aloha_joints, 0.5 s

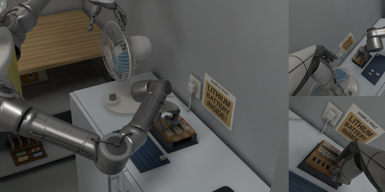R joints 62 34 -53 89 -136 73 -136, 673 -17 885, 0 0 -100, 96 30 0, 17, tips 15 29 135, 15 78 135, 7 47 78, -11 43 71. L joints 103 69 -52 119 -89 101 -107, 465 144 1248, 0 0 -100, -100 0 0, 104, tips 9 10 133, 25 -112 135, 6 -113 135, -11 -113 131. Torso joints 699. Base. Camera 355 -1420 1990, 13 82 -56, 99 -16 1
[1.790, 1.196, -0.903, 2.072, -1.562, 1.757, -1.862, 1.00, 0.009, 0.010, 0.133, 0.025, -0.112, 0.135, 0.006, -0.113, 0.135, -0.011, -0.113, 0.131, 1.079, 0.594, -0.921, 1.561, -2.374, 1.269, -2.373, 0.17, 0.015, 0.029, 0.135, 0.015, 0.078, 0.135, 0.007, 0.047, 0.078, -0.011, 0.043, 0.071, 0.699, 0.000, 0.000, 0.000]

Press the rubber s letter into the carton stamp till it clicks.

[1.789, 1.196, -0.903, 2.071, -1.562, 1.756, -1.864, 1.00, 0.009, 0.010, 0.133, 0.025, -0.112, 0.135, 0.006, -0.113, 0.135, -0.011, -0.113, 0.131, 1.057, 0.617, -0.933, 1.626, -2.389, 1.281, -2.334, 0.15, 0.015, 0.029, 0.135, 0.015, 0.074, 0.136, 0.007, 0.047, 0.080, -0.011, 0.043, 0.071, 0.699, 0.000, 0.000, 0.000]
